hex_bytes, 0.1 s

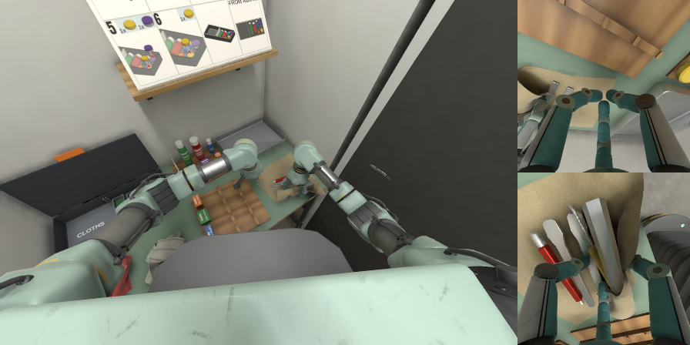R 161 711 411, 0 100 0, -43 0 -90, 47, tips 0 -32 147, 27 16 147, -27 16 147. L -19 664 440, 11 96 26, -99 8 10, 7, tips 0 12 145, 9 -5 145, -10 -5 145. Base. Head -5 55. Camera 1532, 0 82 57, 100 0 0

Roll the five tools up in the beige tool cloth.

800800800800800800AC98008008008008008008008008007D77E782B7F47D07F4E83800800800800800800800800800800800800800800
